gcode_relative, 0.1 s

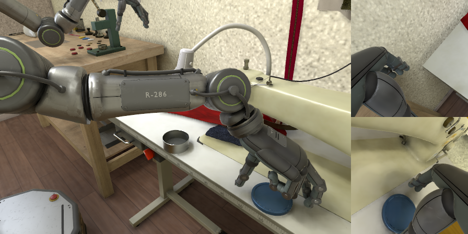R 775 -621 33, 0 0 -100, 70 -71 1, 114, tips 18 -12 147, 28 123 149, 8 123 149, -11 48 79, -26 47 71. L 729 265 254, 0 0 -100, -100 0 0, 114, tips 18 13 147, 25 -124 148, 5 -124 149, -15 -125 145, -33 -123 122. Camera 464 -863 414, 33 80 -50, 92 -40 -4

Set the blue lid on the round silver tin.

T1 G91 G1 X0.6 Y-0.9 Z-2.2 A0.0 B0.0 C0.0 S100.1
T1 M100 (thumb) 0.0 3.6 -0.8
T1 M100 (index) 0.0 -3.8 -0.7
T1 M100 (middle) 0.0 -3.2 0.0
